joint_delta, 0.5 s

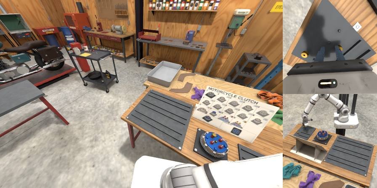R joints 76 43 104 1 34 -9, 194 -518 878, 1 0 -100, 92 38 1, 35. Torso joints 546. Base. Camera 4 166 1584, 73 12 -68, 17 -99 0

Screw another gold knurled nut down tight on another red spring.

R463492495470516562501 B500500500
